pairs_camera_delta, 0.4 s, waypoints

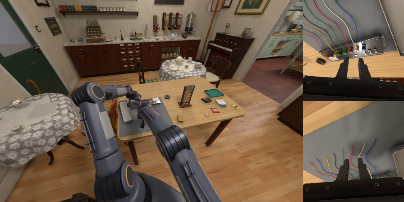R -43 143 823, 2 41 91, -100 -6 4, 21. L -118 -6 910, 26 30 92, -94 -14 31, 23. Camera 1457, 0 -75 -66

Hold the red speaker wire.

R: position x=-1 y=+6 z=+16 rotation rx=+1.1 ry=+0.0 rz=-1.1 grip=-7 | L: position x=+17 y=-13 z=+24 rotation rx=+7.2 ry=+3.9 rz=+8.0 grip=+1
